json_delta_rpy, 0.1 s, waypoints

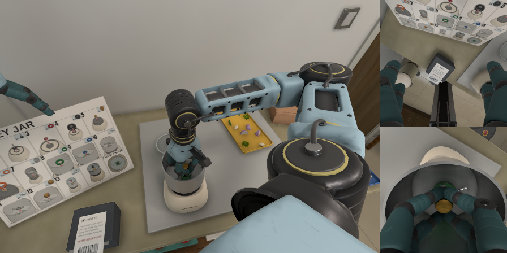R 323 -261 182, 0 0 -100, 9 100 0, 0, tips 19 -6 131, 19 6 130, -19 6 130, -19 -6 130. L 577 0 380, 0 0 -100, 0 -100 0, 112, tips 19 66 131, 19 -66 131, -19 -66 131, -19 66 131. Base. Head -46 46. Camera 110 -61 659, 47 -50 -72, -72 -69 0

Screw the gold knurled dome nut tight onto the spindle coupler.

{"right": {"position": {"x": 0.0, "y": -0.1, "z": 0.1}, "rotation": {"roll": 0.0, "pitch": 0.0, "yaw": 0.8}, "grip": 0.05, "thumb": {"thumb_x": 0.0, "thumb_y": -6.6, "thumb_z": 0.5}, "index": {"index_x": 0.0, "index_y": 6.0, "index_z": 0.5}, "middle": {"middle_x": 0.0, "middle_y": 6.1, "middle_z": 0.5}, "ring": {"ring_x": 0.0, "ring_y": -7.1, "ring_z": 1.0}}, "left": {"position": {"x": -0.5, "y": 0.1, "z": 0.1}, "rotation": {"roll": -0.1, "pitch": -0.1, "yaw": 0.0}}, "base": {"forward": -0.3, "left": 0.5, "turn_left": 0.0}, "head": {"pan": -0.4, "tilt": 0.0}}
